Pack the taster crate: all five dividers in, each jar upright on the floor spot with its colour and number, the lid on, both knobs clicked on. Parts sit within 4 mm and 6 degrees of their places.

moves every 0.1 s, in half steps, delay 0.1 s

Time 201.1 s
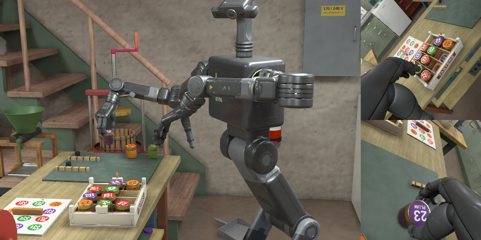C513 R416642813500600501452501413044t515516624i523575625m505575625r490541558l479540553e500607827 L497609642500600500587500451096t515512623i521394624m504394625r487393622l472396602e578557580

R537484366498470500500
R537494366498470500500
R537498366498468500500r499501499l500501499
R536498364498468500500
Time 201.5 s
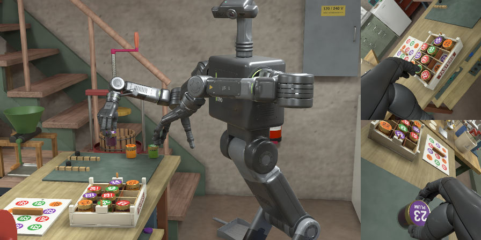C513 R424638786500600501471501404044t515516624i523575625m505576625r490542556l478541552e500609825 L497609642500600500587500451096t515512623i521394624m504394625r487393622l472396602e578557580

R536498364498468500500
R538498362498468500500
R537498364498468500500
R536498362498468500500
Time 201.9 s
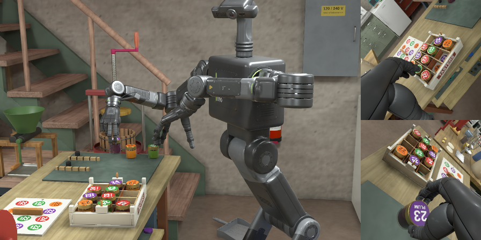C513 R432639759500600501494501400044t515516624i523575625m505576625r489542556l478542551e493612819 L497609642500600500587500451096t515512623i521394624m504394625r487393622l472396602e578557580

R536498362498466500500
R537498364500468500500
R537496366500470500500
R537496366498470500500e456528394
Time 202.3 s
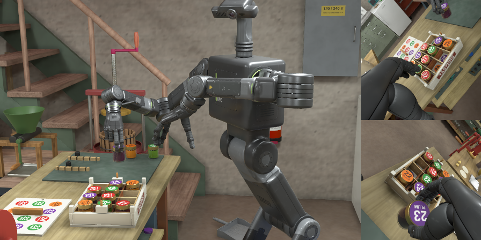C513 R439639731500600501517501401044t515516624i523575625m505576625r489542556l478542551e482618804 L497609642500600500587500451096t515512623i521394624m504394625r487393622l472396602e578557580

R537496368498470502500
R539500370498472502500
R535504378500474500500
R533512394498478500500
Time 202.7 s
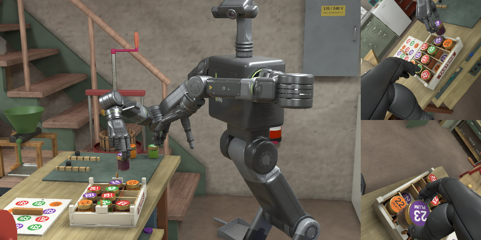C513 R447639703500600501538501407044t515516624i523575625m505576625r489542556l478542551e473622782 L497609642500600500587500451096t515512623i521394624m504394625r487393622l472396602e578557580

R526522411498482500500
R519530442498488500500
R511534469498492502500
R505526491
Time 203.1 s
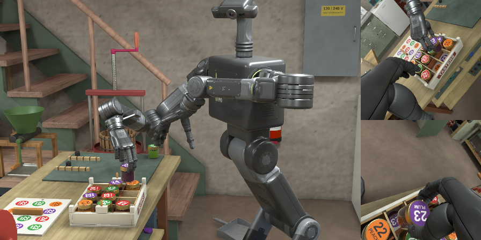C513 R452644684500600501550500413044t515516624i523575625m505576625r489542556l478542551e471623765 L497610641500600500587500451096t515512623i521394624m504394625r487393622l472396602e578557580

R502512500500498500500
Rt500526494r500501500
hold
hold
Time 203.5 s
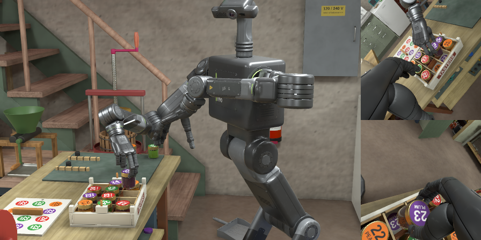C513 R452647683500600501552501414044t515516624i523575625m505576625r489542556l478542551e472624764 L497609641500600500587500451096t515512623i521394624m504394625r487393622l472396602e578557580

hold
hold
R501498506
hold
hold
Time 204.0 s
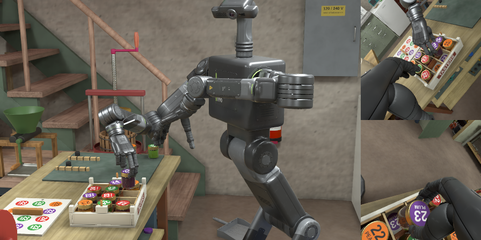C513 R452647683500600501552501414044t514516624i523575625m505576625r490543556l478542551e472624765 L497609641500600500587500451096t515512623i521394624m504394625r487393622l472396602e578557580

hold
R504510503
R504528503
R504550503
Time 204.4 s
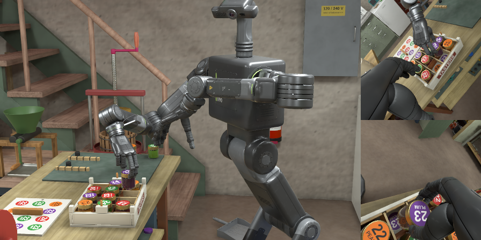C513 R453649683500600501552500414044t514516624i523575625m505576625r490543556l478542551e472624765 L497609641500600500587500451096t515512623i521394624m504394625r487393622l472396602e578557580

R504560503t503526494
R504560503
R502550502
R500532500
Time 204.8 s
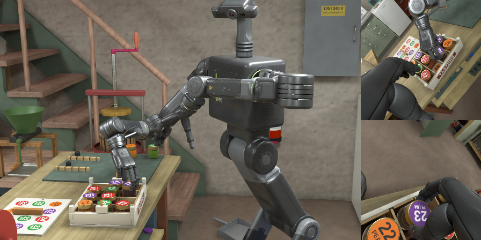C513 R453661683500600501552501414044t514516624i523575625m505576625r490543556l478542551e476628766 L497609641500600500587500451096t515512623i521394624m504394625r487393622l472396602e578557580

R502516502
R502504502
R502500502
hold
hold
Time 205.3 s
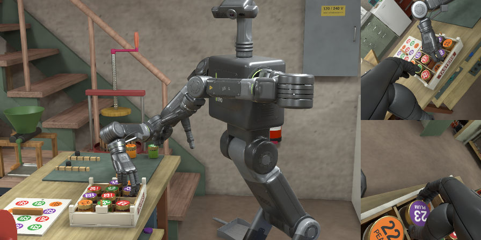C513 R453665683500600500552500414044t515516624i523575625m505575625r490543556l478542551e477629766 L497609641500600500587500451096t515512623i521394624m504394625r487393622l472396602e578557580

Rt501514498i500493499m500493499
R500498502t500501500i500500501m500499500
Rt500499500i500501500m500501500
R500494502t500499500i500502500m500502500
R500478502t500499500i500502500m500502500
R497458504500502500500t500498500i500503500m500503500
R494432511500506500500t500493500i500508500m500508500r500498503l500499503
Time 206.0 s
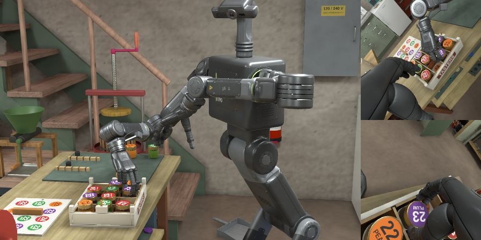C513 R453662683500600501552500414050t514513624i524577626m505578625r490543556l478542551e477628766 L497609641500600500587500451096t515512623i521394624m504394625r487393622l472396602e578557580

R490414525500512500500i500509500m500508500r501497504
R477408555500516500500m501506500r500499505l501498506
R464418589500520500500t501499500r500499503l501499503
R458442615500522500500l500500503e503482583
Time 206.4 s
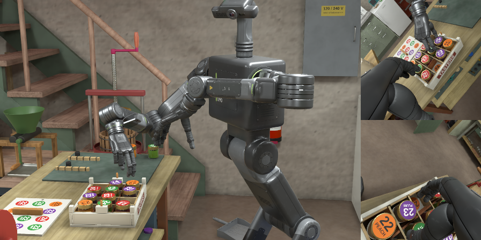C513 R449646691500600501544501410065t514507624i524586626m506586625r490541560l478540555e473624770 L497609641500600500587500451096t515512623i521394624m504394625r487393622l472396602e578557580

R456464629500522500500r500500502l500500502
R457482635500522498500r500500502
R461492636500522498500r500500502
R466496636500520500500r500500502l501500501
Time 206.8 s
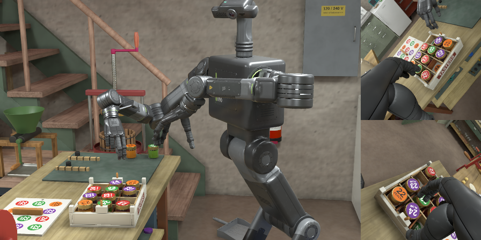C513 R440639717500600500529500404064t515507624i524587626m506586625r490540563l478540558e475620789 L497609642500600500587500451096t515512623i521394624m504394625r487393622l472396602e578557580

R472498637500518500500r500500502
R476498638500516500500r500500502
R480500641502516500500l500499501e552470581
R486498640502514500500r500500501
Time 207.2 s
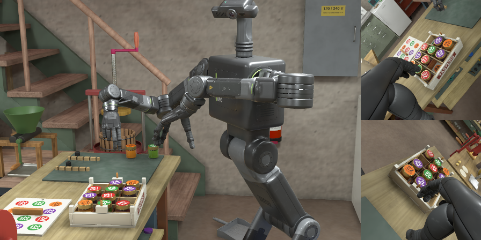C513 R434639745500600500516499401064t515507624i524587626m506586625r490540565l479540559e484614810 L497609642500600500587500451096t515512623i521394624m504394625r487393622l472396602e578557580

R492500640502514500500
R496498639500512500500
R502500640502510500500
R509500639502508500500
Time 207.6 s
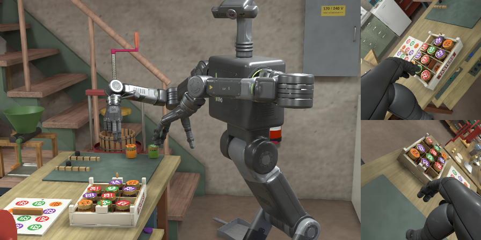C513 R432639775500600499506499400064t515507624i524587626m506586625r490540566l478539559e496608824 L497609642500600500587500451096t515512623i521394624m504394625r487393622l472396602e578557580

R513500638502508498500
R518500641502506498500
R523506637502506498500
R527524628
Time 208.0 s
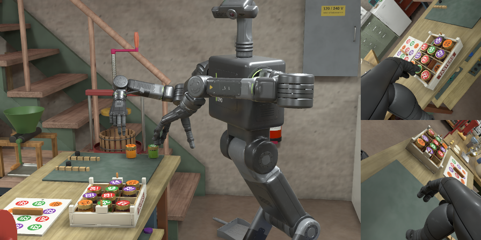C513 R435639803499600500501500400064t515507624i524587626m506586625r490540566l478539559e505605830 L497609642500600500587500451096t515512623i521394624m504394625r487393622l472396602e578557580

R527542614500504498500e524484516
R521560584e516486513
R516566555
R508562526
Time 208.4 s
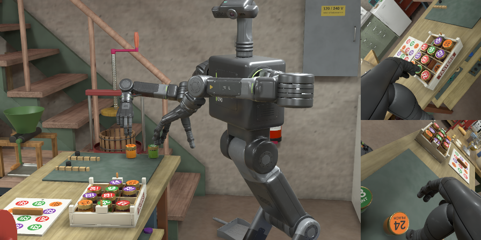C513 R440648825500600499499499400064t515507624i524587626m506586625r490540566l478539559e510603833 L497609642500600500587500451096t515512623i521394624m504394625r487393622l472396602e578557580

R503548509
R500526500502500500500
hold
hold
